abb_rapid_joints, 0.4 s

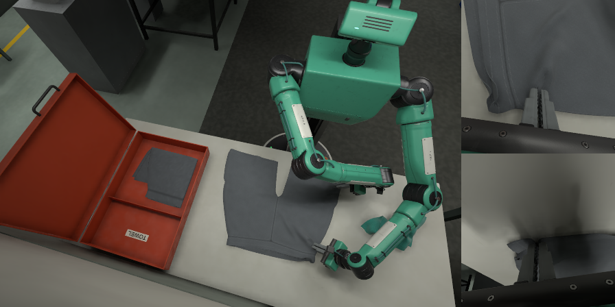R joints 78 -24 -115 80 -89 99 17, 340 150 818, 2 -53 -85, 100 1 1, 4. L joints 58 23 -67 64 96 -79 -81, 654 67 818, -24 -56 -80, -92 38 1, 4. Torso joints 655. Base. Camera 834 -229 1944, -42 -15 -89, -26 97 -4
T_ROB_R: MoveAbsJ [78.3,-23.6,-115.1,80.4,-89.3,99.3,16.9], vmax, fine, tool0;
T_ROB_R: g_MoveTo 3.9;
T_ROB_L: MoveAbsJ [58.3,22.6,-66.5,64.0,96.4,-78.5,-81.2], vmax, fine, tool0;
T_ROB_L: g_MoveTo 3.5;
Set_torso [655.4];
Set_base [0.0,0.0,0.0];

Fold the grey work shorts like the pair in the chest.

T_ROB_R: MoveAbsJ [79.7,-20.9,-113.1,84.9,-89.6,97.6,18.1], vmax, fine, tool0;
T_ROB_R: g_MoveTo 0.0;
T_ROB_L: MoveAbsJ [59.5,23.0,-67.7,66.6,93.8,-78.2,-77.0], vmax, fine, tool0;
T_ROB_L: g_MoveTo 0.0;
